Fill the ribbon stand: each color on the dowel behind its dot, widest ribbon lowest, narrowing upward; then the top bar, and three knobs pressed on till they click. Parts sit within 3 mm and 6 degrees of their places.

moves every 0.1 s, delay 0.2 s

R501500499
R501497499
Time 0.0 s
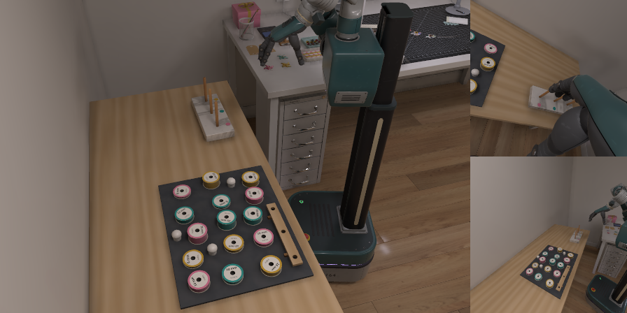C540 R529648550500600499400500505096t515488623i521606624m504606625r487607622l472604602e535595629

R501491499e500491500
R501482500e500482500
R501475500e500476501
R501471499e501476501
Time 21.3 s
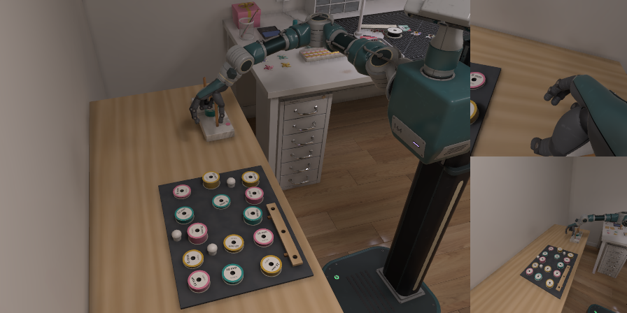C540 R470698540499595468400499500062t515508624i524585625m507585625r490540566l479539559e563649600

R503520446500487500500
R503522448499489500500
R503525450499491500500
R503525459499494500500
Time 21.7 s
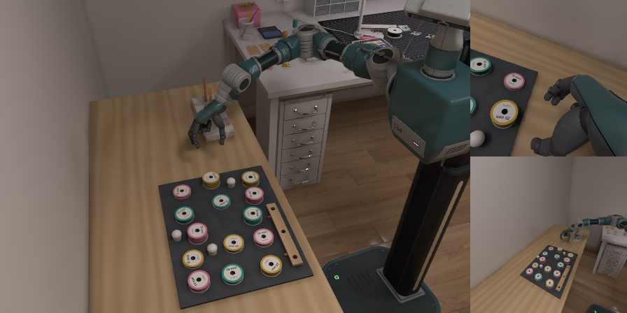C540 R471705518505595469402500482062t515508624i524585625m507585625r490540566l479539559e552656592

R503522474
R502516488
hold
R501501499
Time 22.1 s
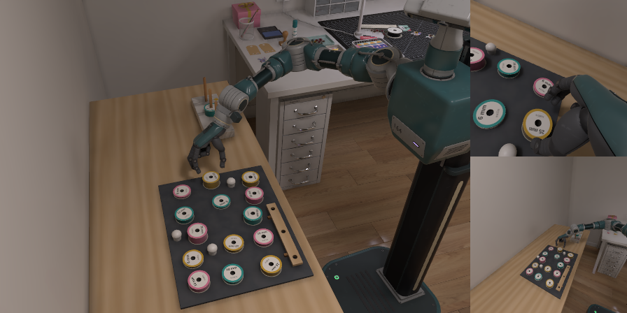C540 R472715504508595469403500475062t515508624i524585625m507585625r490540566l479539559e547662586

hold
hold
R502503500
R502508500500500501500
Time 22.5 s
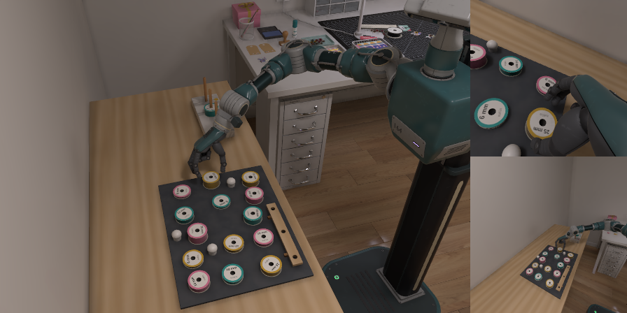C540 R472716504508595468403500475062t515508624i524585625m507585625r490540566l479539559e547663586

R502514500
R502516500
R501514499
R501510499
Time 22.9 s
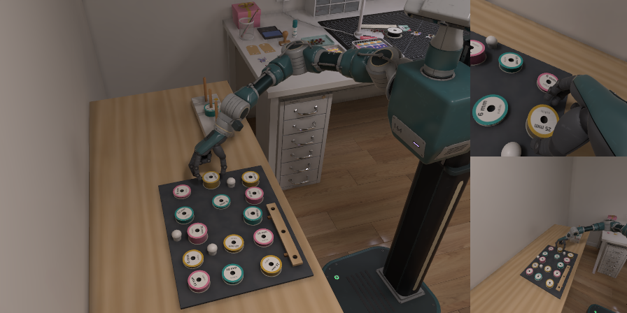C540 R472721504507595468403499475062t515508624i524585625m507585625r490540566l479539559e547664586

hold
hold
hold
hold
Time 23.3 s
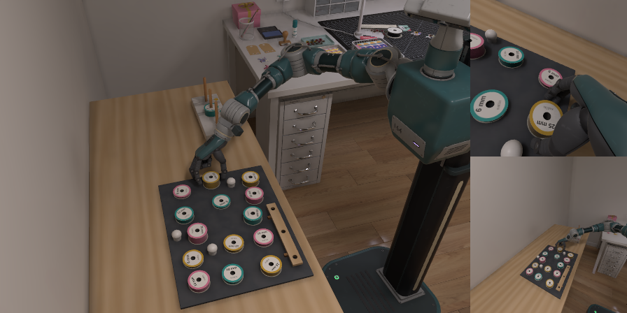C540 R472724504507595468403499475062t515508624i524585625m507585625r490540566l479539559e547665586

hold
Rt500505500i500495500m500495500
hold
Rt500505500i500495500m500495500
Rt500504500i500495500m500495500
Rt500504500i500495500m500495500
Rt500499500i500499500m500499500
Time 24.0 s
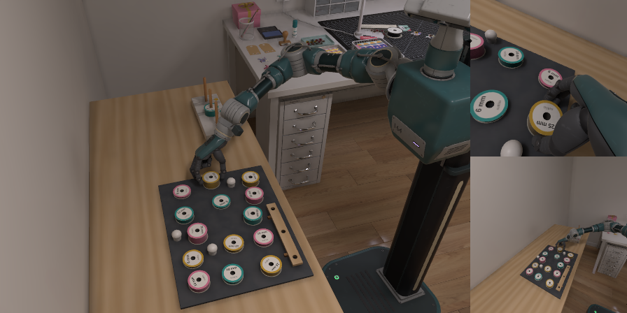C540 R472724504507595468403499475052t515513624i524580625m507580625r490540566l479539559e547665586

Rt500505500i499499500m500499500r500500499
R502500499t500512499i499497500m500496499r500500497l500500498
Rt501516498i499494499m500494498
Rr500500497l501500497
R501494501t501515498i499491499m500491498r500500497
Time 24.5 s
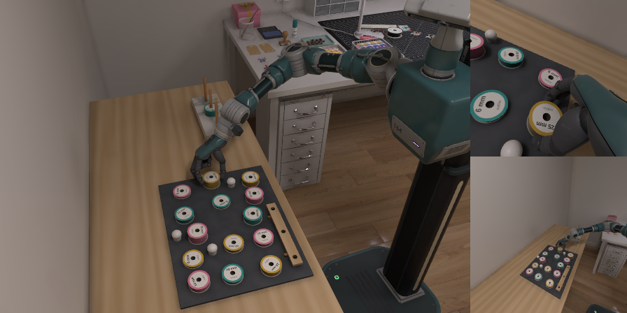C540 R472724504507595468403499475050t515514624i524579626m507579626r490540564l479539558e547665586

R501485503r500500497l501501498
R500474512r500500497l500500498
R499467526501501500500r500500497l500500498
R498464541501503500500
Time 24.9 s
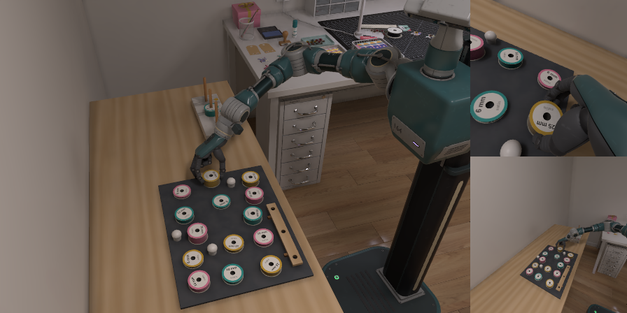C540 R472720505507595468403499475048t515515624i524578625m507578625r490540561l479540555e548663587

R497466548500505500500t500515498i500492499r500501497l500501498
R497471551500506500500
R497474552500507500500
R497475553500507500500r499501499l500501499
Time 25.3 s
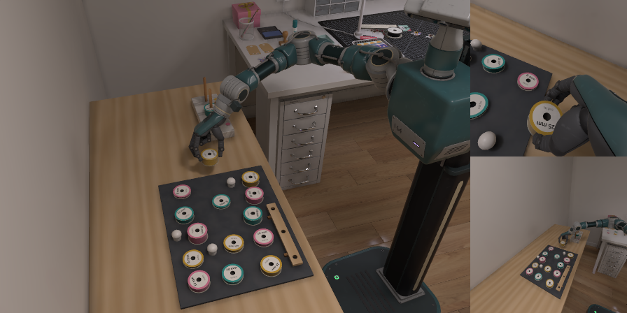C540 R471707521506595468402499480048t515515624i524578625m507578625r491540558l479540553e556654596

R497477554500508500500
R497478555500508500500
R497480555500508500500t501515498r500502499l500501499
R496481555500508500500
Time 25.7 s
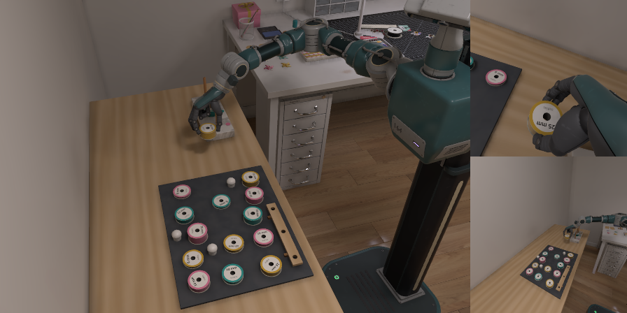C540 R469698543502595468400499490048t515515624i524578625m507578625r490541557l478541552e565647602

R496482555501509500500
R496482556501509500500
R497484556501509500500
R497486556500508500500
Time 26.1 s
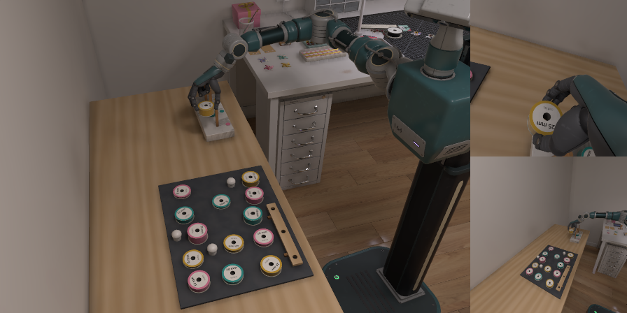C540 R467690565498595468400499502048t515515624i524578625m507578625r490543556l478542551e572642605

R497487557500508500500
R497489557500508500500
R496492557501507500500
R496497556501506500500
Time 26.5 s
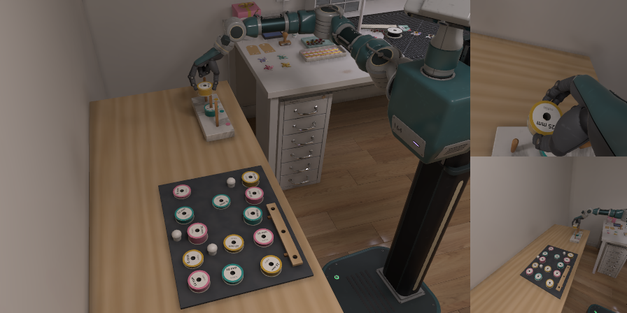C540 R465685589495595468401499513048t515515624i524578625m507578625r490543556l478542551e574640606

R496502555500505500500
R498508546500504501500
R500513531
R501512515
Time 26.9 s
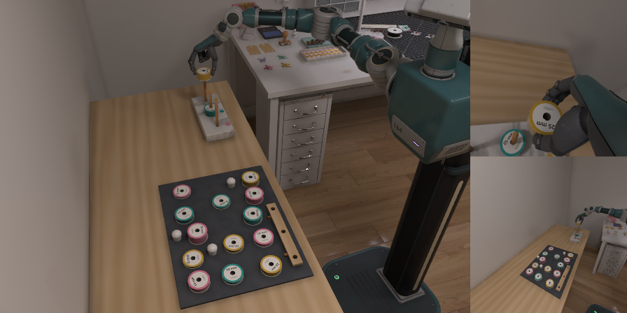C540 R463684612492595469402499521048t515515624i524578625m507578625r490543556l478542551e570643604

R501506504
R501501499
hold
hold
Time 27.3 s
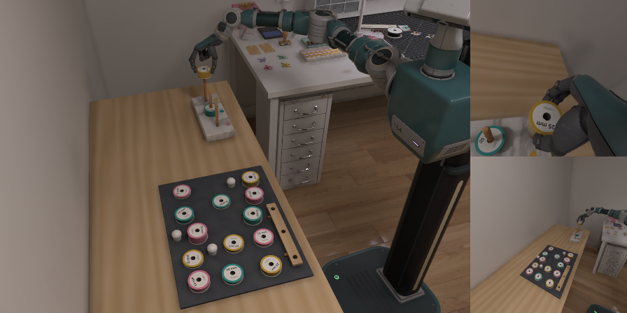C540 R462688618491595469403498522048t515515624i524578625m507578625r490543556l478542551e569644604

R501501499
R501504498
R501508498
R501511499
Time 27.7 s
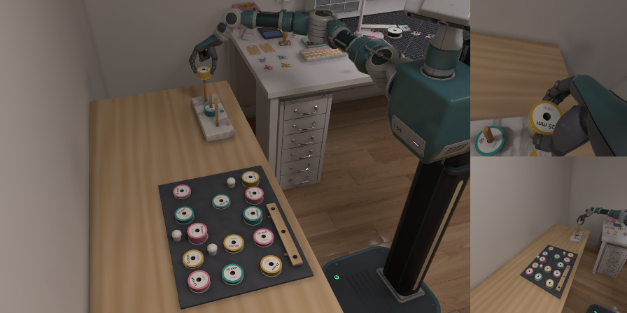C540 R462689618491595469403498522048t515515624i524578625m507578625r490543556l478542551e569644604

R502520499
R502530499
R502538499
R502541500
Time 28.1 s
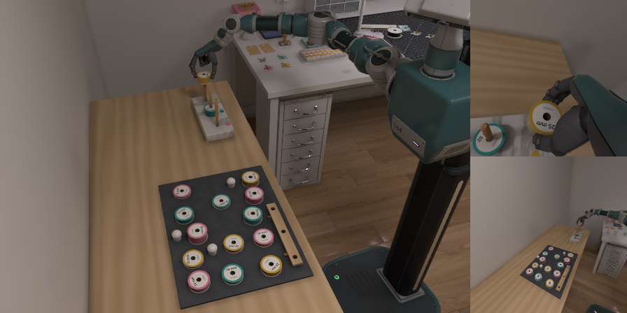C540 R462697618491595469403498522048t515515624i524578625m507578625r490543556l478542551e568645603

R502540499500500500500t502515498m499492499
R502535499
R502524499
R502514499
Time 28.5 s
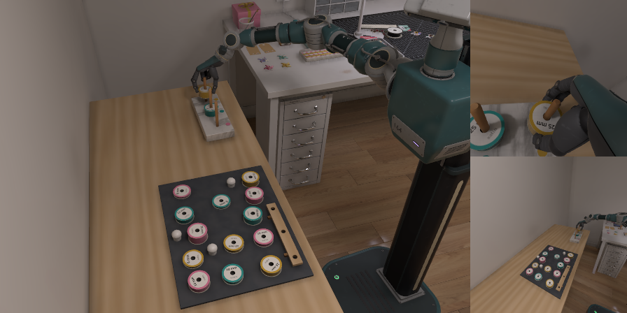C540 R462713618491595469403498522048t516515624i524578625m506578626r490543556l478542551e566649602

R502505499
hold
hold
Rt500508499i499496499m500496499
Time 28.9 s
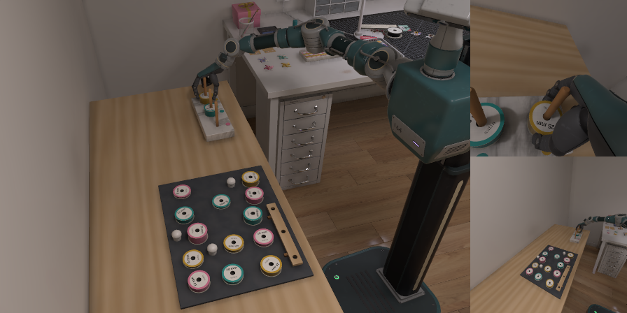C540 R462717618491595470403498522050t516513624i524578625m506578626r490543556l478542551e565651601

Rt500499500i500499500m500499500
Ri500501500m500501500
R501498499t500499500i500502500m500502500
R501489499t500499500i500503500m500503500
R501477499t500498500i500503500m500503500
R501460499t500495500i500506500m500506500r500500503l500498503
R501450497t499496500m500504500r500499504l500499503
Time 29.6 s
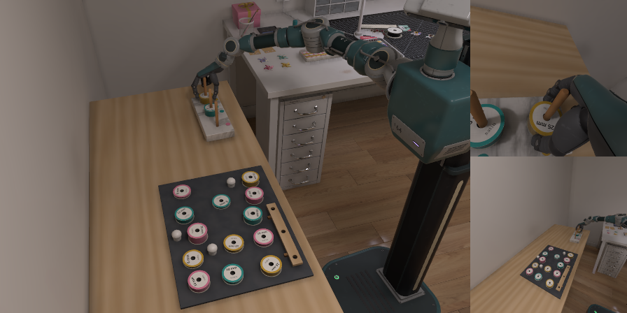C540 R462712618491595470403498522055t516511625i524581625m506582626r490543556l478542551e566650602

R500450492r500497505l501498506
R501459483500499500500r500498505l500500504
R501470466500497500500r500500504l500500503
R502478452500494500500r500501503l500500502
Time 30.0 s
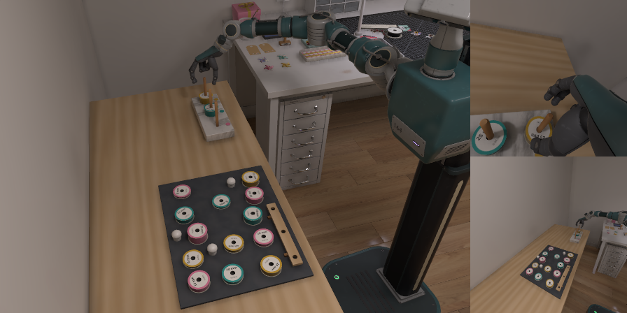C540 R462696615491595469402498522062t515508625i524586625m506585626r490540562l478540556e569644604

R502486443500492500500r500500502
R502491441500491500500r500500502
R502495440500490500500l500500501
R502498439500489500500r500500501
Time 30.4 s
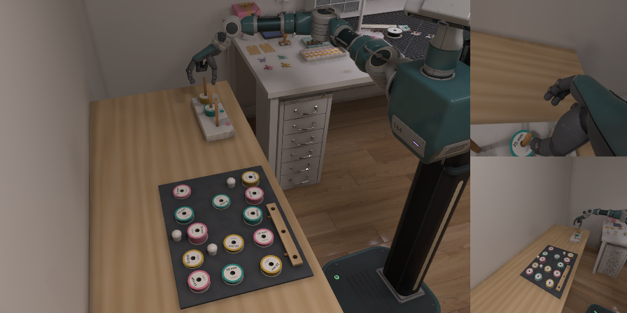C540 R462689594494595469401498513063t515508624i524586625m506585626r490541565l478540558e571642605

R502499440500488500500l501499501
R502501440499487500500
R502501440499487500500
R502503440500486500500
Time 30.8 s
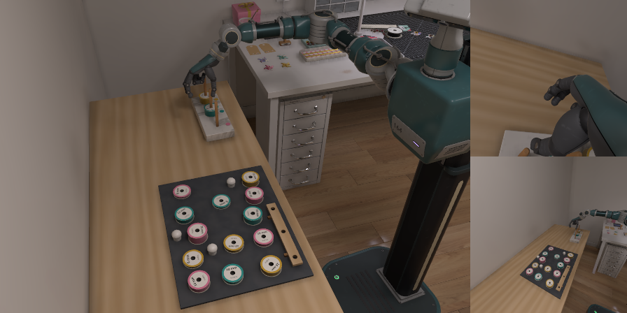C540 R463689570500595469400499496063t515508624i524586625m506585626r490541566l479539559e568645603

R501504440500486500500e478513488
R501505440500486500500e476514485
R501504440499485500500
R503507440499485500500
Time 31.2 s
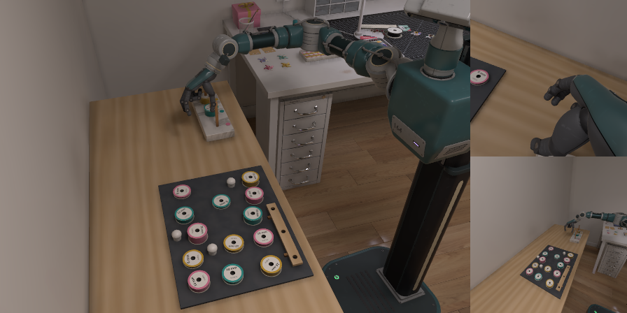C540 R463691547506595469403499477063t515508624i524586625m506585626r490541566l479539559e559650598

R502507441500485500500
R502507441500485500500
R502508440500485500500
R502509440500486500500e473515470
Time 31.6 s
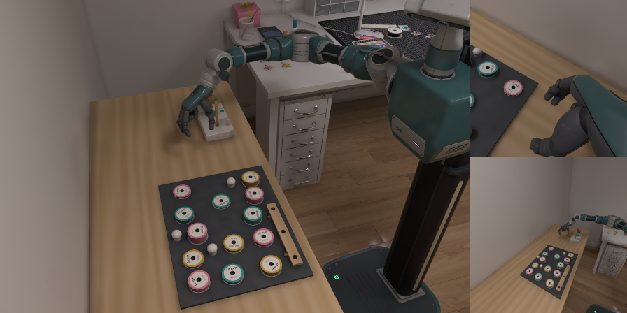C540 R463695520514595471411499455063t515508624i524586625m506585626r490541566l479539559e549658589

R502509440500486500500e474513468
R502510441500486500500e474512465
R502511441499487500500
R502512441499488500500
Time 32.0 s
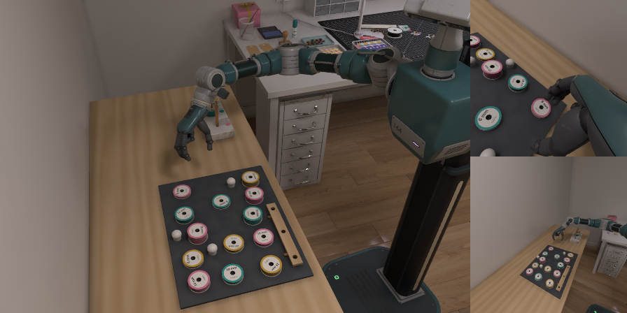C540 R464698499519595474420500440063t515508624i524586625m506585626r490541566l479539559e538663576

R503513442500488500500
R503514442500489500500
R502515442500490500500
R502517443500491500500
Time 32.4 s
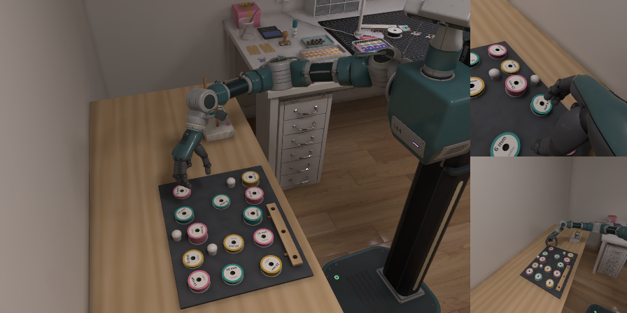C540 R464704476523595478431500428063t515508624i524586625m506585626r490541566l479539559e529668559

R503519445500492501500e488507452
R503521450499493501500e492507455
R502519463e496506466
R502517478
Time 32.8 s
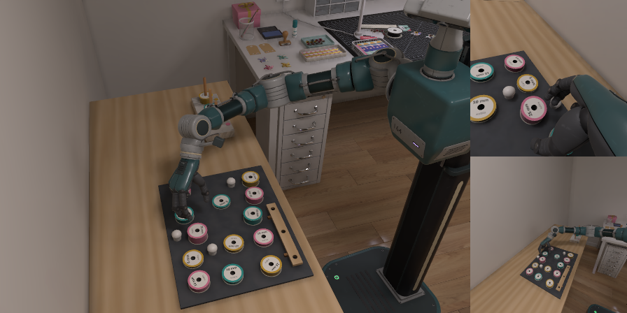C540 R464712454526595480440500420063t515508624i524586625m506585626r490541566l479539559e524671540

R502510491
hold
R501499500
hold
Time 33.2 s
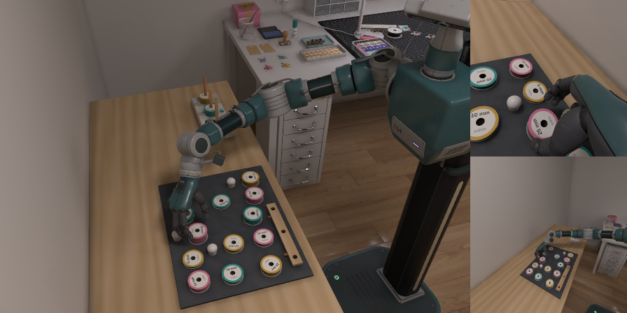C540 R465717448526595480441499419063t515508624i524586625m506585626r490541566l479539559e524673535

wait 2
R500503501
R500507502
R501512501
R502515500
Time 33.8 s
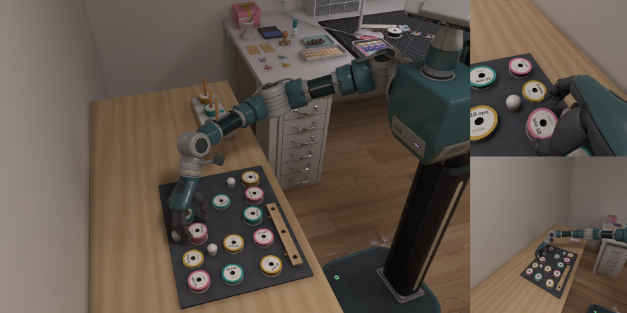C540 R464718449526595480441499420063t515508624i524586625m506585626r490541566l479539559e524674535

R502515499
R501511500
hold
R502501499
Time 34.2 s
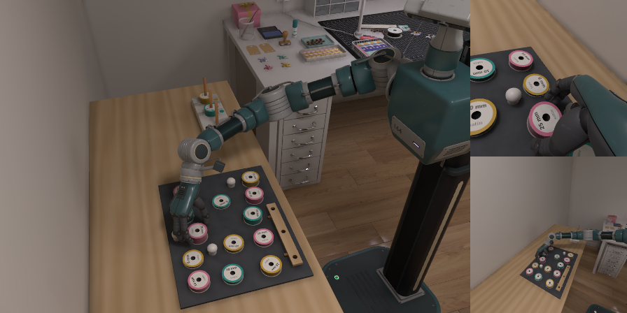C540 R464724449526595480441499420063t515508624i524586625m506585626r490541566l479539559e525676534

hold
hold
hold
Rt500505500i499495500m500495500
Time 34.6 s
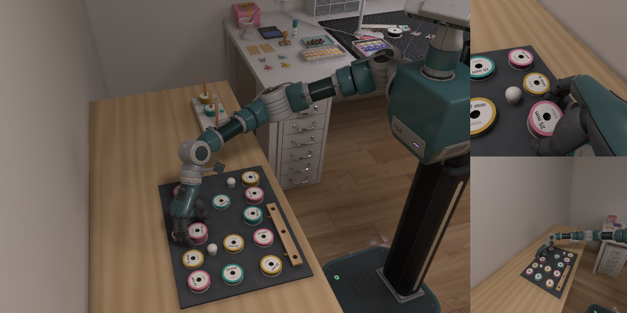C540 R464724449526595480441499420063t515508624i524586625m506585626r490541566l479539559e525676534

hold
Ri500495500m500495500
Rt500504500i500495500m500495500
Rt500504500i500495500m500494500
Rt500499500i500495500m500499500
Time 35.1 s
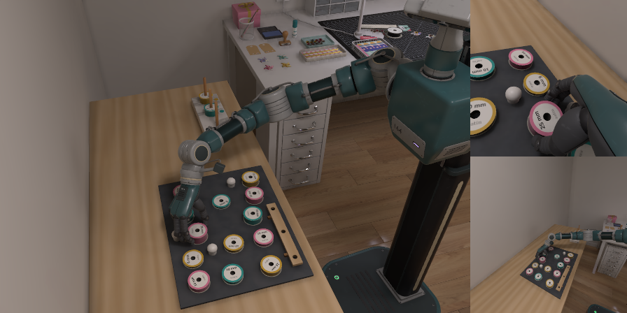C540 R464724449526595480441499420053t515512625i524580625m506580626r490541566l479539559e525676534

Rt500502500i500499500m500498499
Rt500509499i500498500m500496499r500500499l500500499
Rt500516498i499496499m500494498r500500497l500500497
Rt501516498i499494499m500493498l501500497
R501494501t501516498i499492499m500491498r500500497
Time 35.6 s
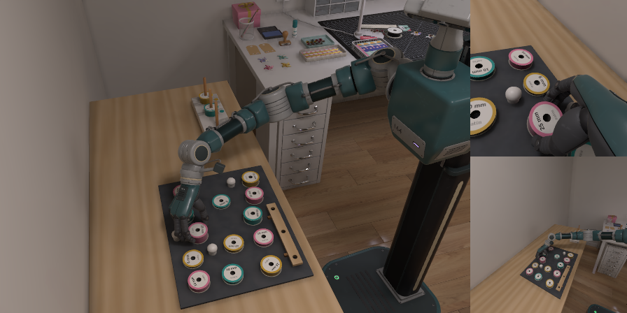C540 R464724449526595480441499420050t515513624i524578625m506578625r490541565l479539558e525676534

R501485503r500500497l501501498
R502474513l500500498
R503468528r500500497l500500498
R504466542t500516498r500500497l500500498
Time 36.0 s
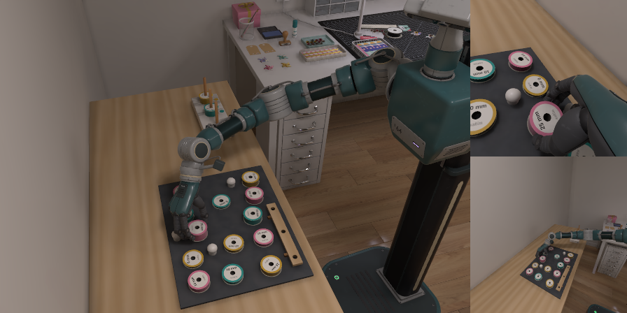C540 R464719451526595480441499419049t516514624i524577625m506578625r490541561l479540555e525675536

R505468549501500500500e506486542
R506472551r500501497l500501498e508485542
R505475552500501500500
R505477553
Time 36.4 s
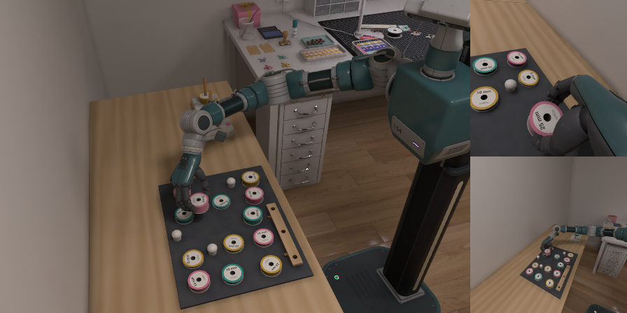C540 R466706469525595481440499420049t515513624i524577625m506578625r491541558l479540553e527669553

R505478554r499501499l500501499
R506480555
R505481555501501500500
R506481555
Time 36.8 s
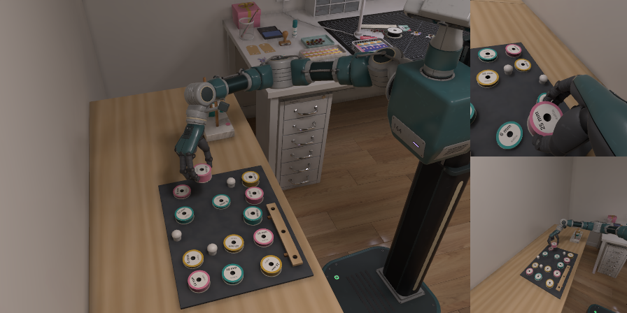C540 R467698491525595480440499420049t515513624i524577625m506578625r490542556l478541551e533665569

R506482556
R506483556500501499500
R505485556e519485525
R505486556500501500500
